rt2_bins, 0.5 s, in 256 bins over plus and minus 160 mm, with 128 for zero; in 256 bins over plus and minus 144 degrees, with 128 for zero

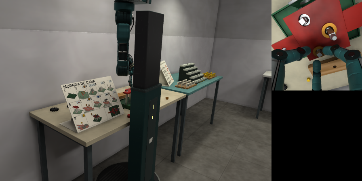R 160 -274 155, 0 0 -100, 87 49 0, 29, tips 0 -23 150, 20 12 151, -19 11 151. Base. Camera -724 1144 576, 50 -83 -27, -85 -53 4

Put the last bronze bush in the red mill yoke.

0 85 66 165 129 128 129 182 128 125 129 130 129 129 125 130 129 128 128 128
